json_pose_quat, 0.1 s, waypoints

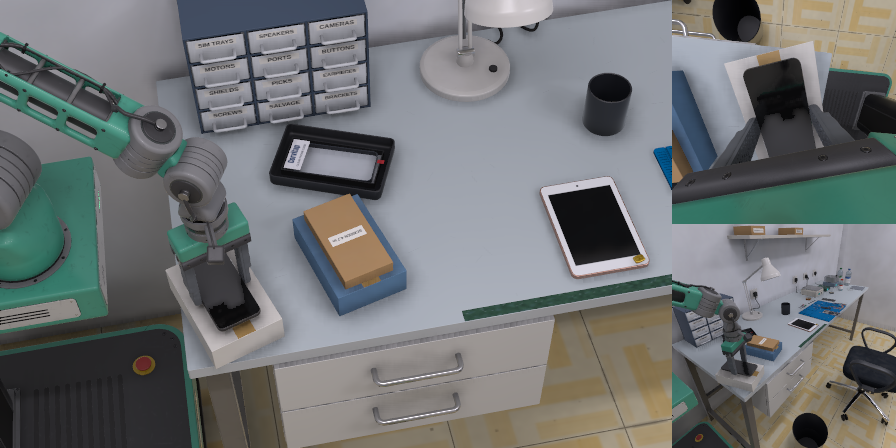R 371 -153 77, 0 0 -100, -95 -32 0, 73. Camera 435 -1204 1474, 7 63 -78, 98 -18 -5
{"arm": {"position": [0.371, -0.153, 0.077], "rotation": [0.000, -0.812, 0.584, 0.000], "gripper": 0.073}}

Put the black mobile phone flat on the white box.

{"arm": {"position": [0.371, -0.153, 0.066], "rotation": [-0.001, -0.812, 0.584, 0.001], "gripper": 0.064}}
